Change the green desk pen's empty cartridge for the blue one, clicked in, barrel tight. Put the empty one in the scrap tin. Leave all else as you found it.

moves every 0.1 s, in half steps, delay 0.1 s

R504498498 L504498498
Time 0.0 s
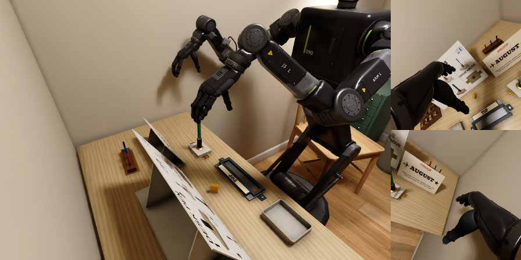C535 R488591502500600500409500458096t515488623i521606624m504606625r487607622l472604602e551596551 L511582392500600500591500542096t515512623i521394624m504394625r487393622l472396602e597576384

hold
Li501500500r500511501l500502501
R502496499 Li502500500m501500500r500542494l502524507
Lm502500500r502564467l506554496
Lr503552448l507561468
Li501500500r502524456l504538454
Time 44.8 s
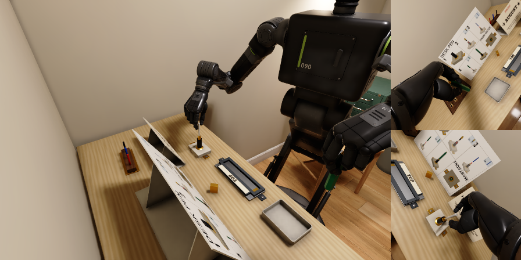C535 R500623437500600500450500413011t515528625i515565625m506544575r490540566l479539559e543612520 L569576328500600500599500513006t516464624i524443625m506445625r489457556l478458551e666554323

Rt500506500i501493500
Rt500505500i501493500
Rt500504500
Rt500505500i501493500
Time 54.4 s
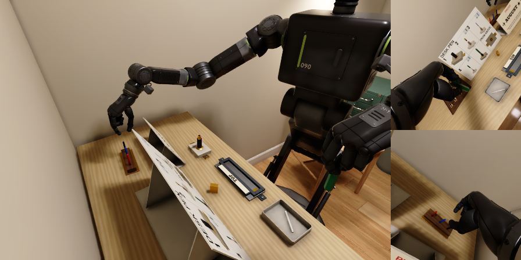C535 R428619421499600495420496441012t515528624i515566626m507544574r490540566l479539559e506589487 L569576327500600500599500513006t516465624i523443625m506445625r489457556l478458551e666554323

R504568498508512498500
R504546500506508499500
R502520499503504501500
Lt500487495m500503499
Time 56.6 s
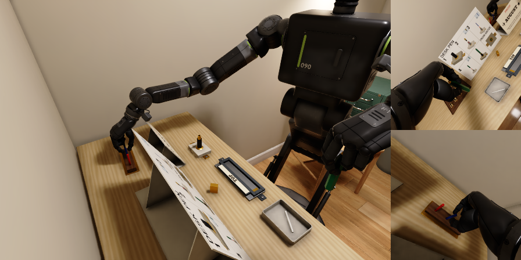C535 R425640421500600500415500447005t515532624i516561625m506544574r490540565l479539559e509593480 L569576327500600500599500513006t515465624i523443625m506444625r489457556l478458551e666554323

Rt500503501i501497501
Ri500498501
Rt500505500i500495500
Rt499506500i500494500
Rt500506500i501494500
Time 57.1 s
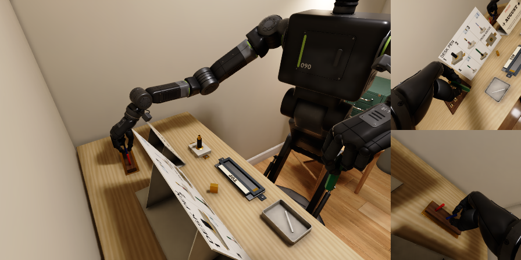C535 R425641421500600500415500447001t515535625i516558626m507544574r490540566l478539560e509593480 L569576327500600500599500513006t515465624i523443625m506444625r489457556l478458551e666554323

Rt500502499i500497499
R501498502t501506497i501493497m500500499r500500499l500500499
Rt501512495i502489495m500500497r500500497l501500497
Rt501514495i502487495
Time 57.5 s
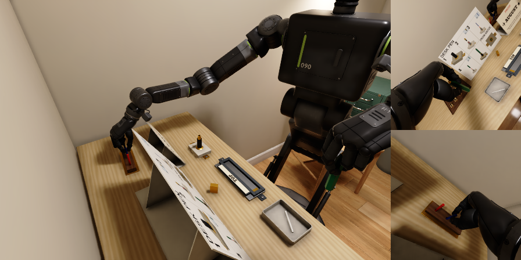C535 R425640421500600500415500447000t515536625i516555626m507544574r490540566l478539560e509593480 L569576327500600500599500513006t515465624i523443625m506444625r489457556l478458551e666554323

Rm500500497r500500497l501501497
R503490501t502513496m500500497r500500497l501500497
R503480501m500500497
R501460502m500500497r500500497l500500498
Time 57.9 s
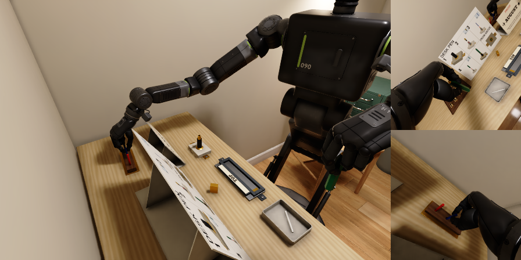C535 R425640421500600500415500447000t515538624i516555626m507544570r490540562l479540556e509593480 L569576327500600500599500513006t515465624i523443625m506444625r489457556l478458551e666554323

R501436502
R501410502m500500497r500501497l500500498 Lt503487496m499504498
R503392501t502510497i502489496m500500497l500501498
R502380499t501506498i501493497m500500497r500501498
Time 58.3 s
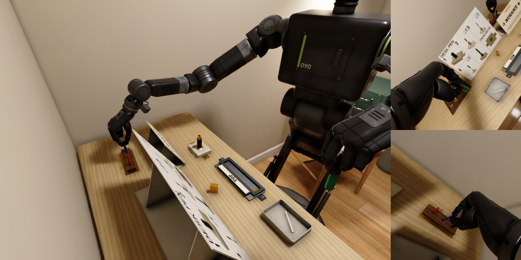C535 R425630421499600500415499447000t515538624i516555626m507544567r490540559l479540554e507591482 L569576327500600500599500513006t515465624i523443625m506444625r489457556l478458551e666554323

R501376502499496498500i501494498m500501498r499501499 Lt502492498i499507498m500502500l500500499
R512380503499492498500t501506498m500501500l500501500
R530392508502486499500m500500501r500501501
R561422515502484499500l500500501
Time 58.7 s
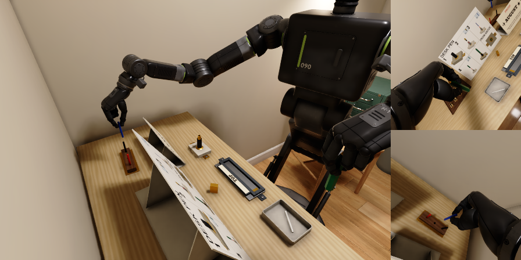C535 R426607421500600499416499445000t515538624i516555626m507545564r490541557l478541552e503583482 L569576327500600500599500513006t516465624i524443625m505445626r489457556l478458551e666554323

R591458523500482500500t501508498i501492497r500501500
R613488527499482498500t502509497i502490496m500500499l500500499
R622500527499482498500t502510497i502489496m500501498r500501498
R622500527501482497500t502512496i502488496
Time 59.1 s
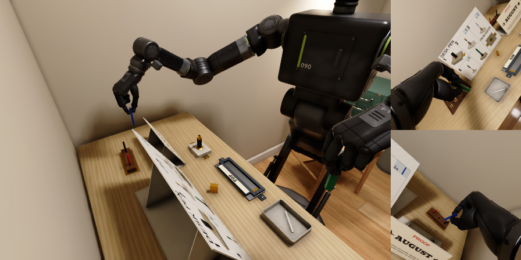C535 R441596424499600500423499436000t515538624i516555625m507544565r490542558l478541553e505586491 L569576327500600500599500513006t516465624i524443625m506445626r489457556l478458550e666554323

R622502527501480497500t502513495i502487495
R620500528501480497500m500500499
R622500527499480498500
R622500527501482497500l500501499
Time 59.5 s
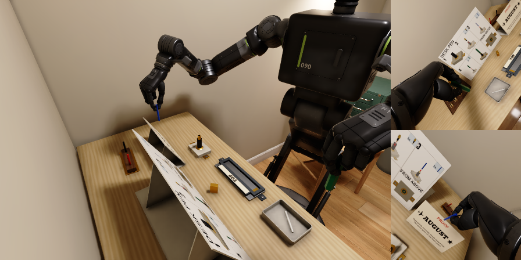C535 R464597429499600500432499427000t516538624i516555625m507545563r490543556l478541551e511592504 L569576327500600500599500513006t516465624i524443625m506445626r489457556l478458550e666554323

R622500527501482497500
R620504528501482497500e539522543
R620512528499482498500e544524541
R595536523499482498500e552530539
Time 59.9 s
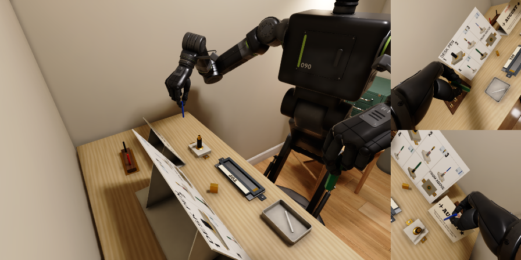C535 R487597435499600500441499419000t516538624i516554625m507545563r490543556l478542551e518595514 L569576328500600500599500513006t516465624i524443625m506445626r489457556l478458550e666554323

R557570512501484497500
R522590505501490497500
R507590501t501509498i501492497
R501570502t501505499i501495498l501499501
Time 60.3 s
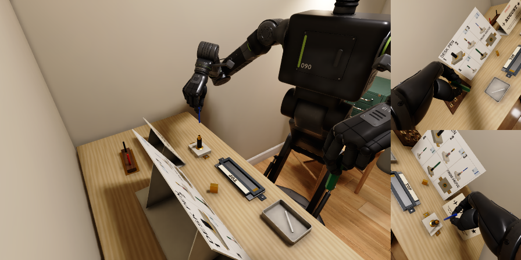C535 R500608437500600500449500414000t516538624i516554625m507545563r490543556l478542551e529602521 L569576328500600500599500513006t516465624i524443625m506445626r489457556l478458550e666554323

R500550500m500499502r500499501l501499502
R500532500t501506498r500499502
R502516499
hold
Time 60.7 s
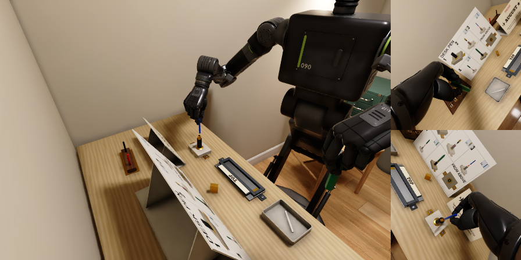C535 R500619437500600500450500414000t516537624i516555625m507544564r490542557l478541552e536605524 L569576328500600500599500513006t516465624i524443625m506445626r489457556l478458550e666554323

hold
R500498500
hold
hold
R498498501
R497498499
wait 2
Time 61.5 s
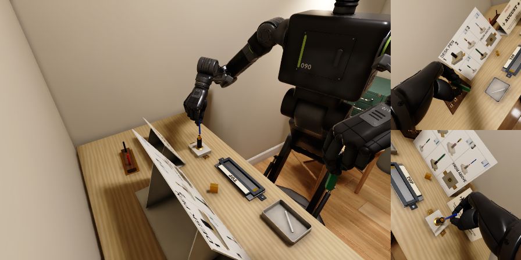C535 R500620437500600500449500414000t516537624i516555625m507544565r490542558l478541552e536605524 L569576328500600500599500513006t516465624i524443625m506445626r489457556l478458550e666554323

hold
R501500502499498503500
R501502502495498504500
R501504502
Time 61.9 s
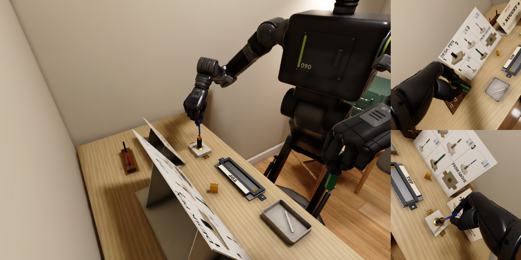C535 R500620437499600500450499413000t516537624i516555625m507544565r490542558l478541552e536605524 L569576328500600500599500513006t516465624i524443625m506445626r489457556l478458550e666554323

hold
R500502500 Lt500492497m501502498
R498502501
R500506500
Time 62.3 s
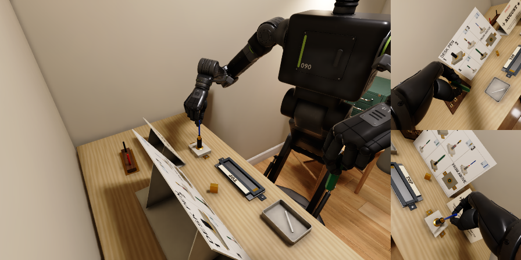C535 R500621437498600498450497413000t516537624i516555625m507544565r490542558l478541552e538605525 L569576328500600500599500513006t515465624i524443625m506445625r489457556l478458550e666554323

R501508502
R501510502
R500510500
R500508500
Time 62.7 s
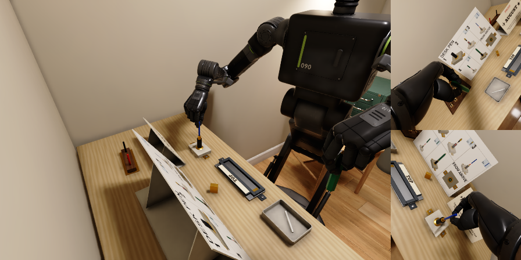C535 R500622438498600498450497413000t516537624i516555625m507544565r490542558l478541552e539606526 L569576328500600500599500513007t515465624i524443625m507444625r489457556l478458550e666554323

Lt502491498
Li498507497
Lt502490498
hold
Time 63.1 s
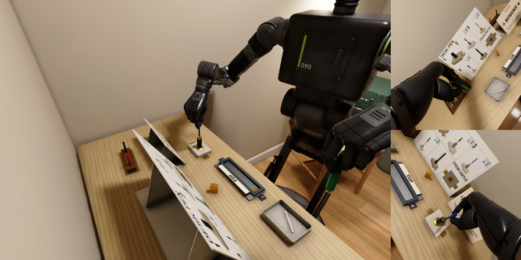C535 R500623437498600498450497413000t516537624i516555625m507544565r490542558l478541552e539606526 L569576328500600500599500513007t515466624i524443625m507445625r489457556l478458550e666554323

Rt500503499i500497499m500500501
Rt500499500i500499500m500500499
Ri500501500m500500499
Rt500498500i500502500m500500499
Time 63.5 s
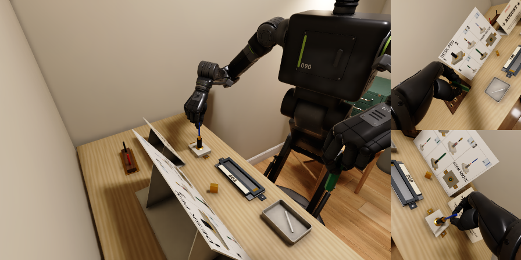C535 R500623438498600498450497413000t515536624i516556626m507544565r490542558l478541552e539606526 L569576328500600500599500513007t516465625i523443625m507444625r489457556l478458550e666554323

Rt500498500i500503500
Rt501497500i500503500m500500501
Rt500497500i499504500m500500502r500499502l500499501
Rr500500503l501498503
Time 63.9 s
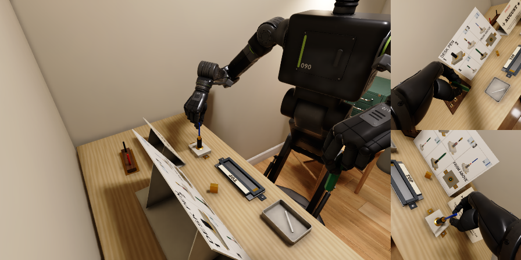C535 R500623438498600498450498413003t516534624i516559625m507544565r490542558l478541552e539606526 L569576328500600500599500513007t516465625i523443625m507444625r489457556l478458550e666554323

Rm500497504r500500504l501498503
Rm500497505r499500504l501498503
R500494500t500495500i500505500r499500502l500500502
R500484500t500489500i500511500r500500502l500500502
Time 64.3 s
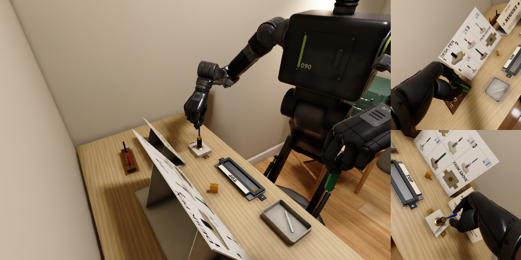C535 R500623438498600498450498413004t515532624i515561625m507541570r490542563l479538556e539606526 L569576328500600500599500513007t516465625i523443625m507444625r489457556l478458550e666554323

R500468500502500499500m499501502r500500502
R500452500504500498500l500500502
R503454505503500496500m499502503r500499501
R513472518m500501502r500499501
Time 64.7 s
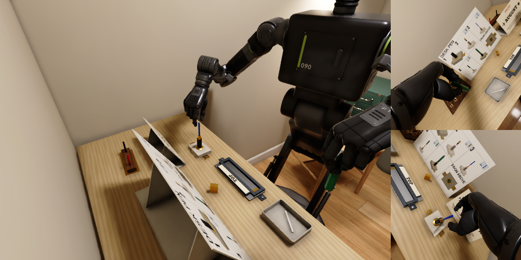C535 R500617438499600499450499413020t515522624i515572625m506542572r490542565l479539558e536604525 L569576328500600500599500513007t516465625i523443625m507444625r489457556l478458550e666554323

R521490525l500500501e519498517
R522498527m500501501r500499501
R516502519
R507510510
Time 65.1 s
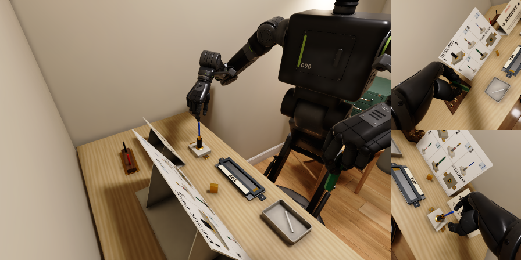C535 R503615442500600499450499413021t515521624i515572625m506543574r490540566l478539559e537603527 L569576328500600500599500513007t516465625i523443625m507444625r489457556l478458550e666554323

R502514504
R499518503
R500518504
R503518505
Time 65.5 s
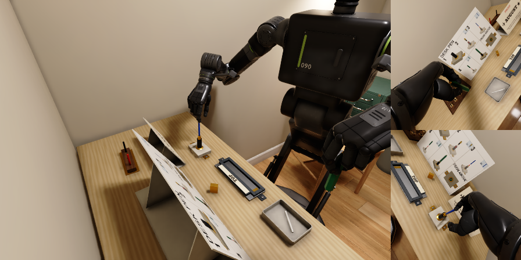C535 R504617443500600499450499413021t515521624i516572625m506544574r490540566l478539560e540604529 L569576328500600500599500513007t516465625i523443625m507444625r489457556l478458550e666554323

R503520505i499501500
R500522504
Ri499502501
hold
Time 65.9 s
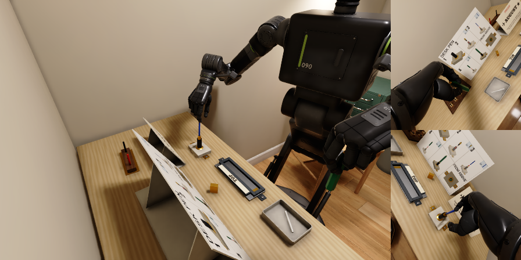C535 R504618443499600498450497413020t515521624i515570624m506544574r490540566l478539560e542604530 L570576328500600500599500513007t516465625i523443625m507444625r489457556l478458550e666554323

R499514503i500504502
R498508501
R497500499
R496494497i499504501
R489488501
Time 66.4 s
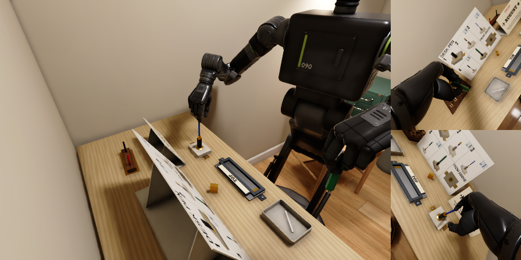C535 R504617443499600498450498413022t515521624i515573626m506544574r490540566l478539560e541604530 L569576328500600500599500513007t516465625i523443625m507444625r489457556l478458550e666554323

R477482511i499501500
R474484515i500498499
R483490511
hold
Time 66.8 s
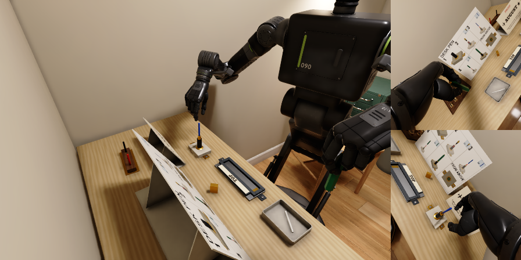C535 R501615445500600500450500413022t515521624i515574626m506544574r490540566l478539560e539602530 L569576328500600500599500513007t516465625i523443625m507444625r489457556l478458550e666554323

Ri500499500
hold
R499496498t500497500i500503500
R494482487t500491500i500509500
R488472475500498500500t500487500i500513500
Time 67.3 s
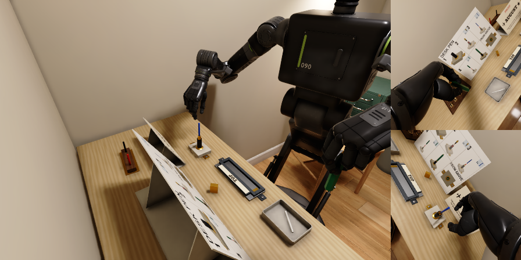C535 R500614445500600500450500413024t515520624i515574625m506544574r490540566l478539560e538602530 L569576328500600500599500513007t516465625i523443625m507444625r489457556l478458550e666554323

R482488462
R482514458502496499500i500505500
R487520469
hold
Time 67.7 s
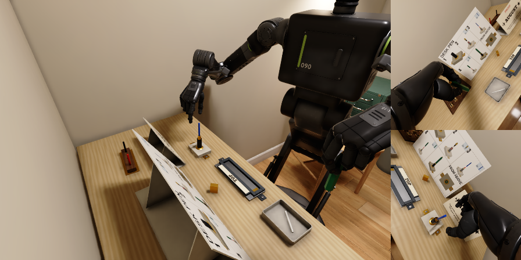C535 R497614438501600501452501412041t515508624i515585626m506544574r490540566l478539560e531601525 L569576328500600500599500513007t516465625i523443625m507444625r489457556l478458550e666554323

Lt502489497i499507498
hold
hold
hold
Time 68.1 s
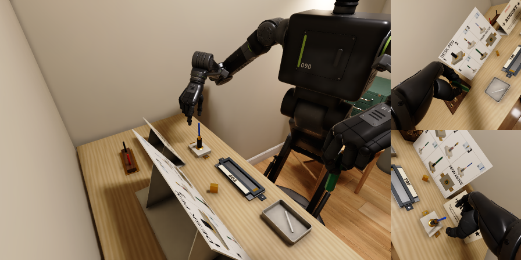C535 R496614437500600500452501412041t515508624i515585626m506544574r490540566l478539560e530601523 L569576328500600500599500513006t516465625i524442626m507444625r489457556l478458550e666554323

R500500500 B500500499
B501499492
B502498480
B503496464
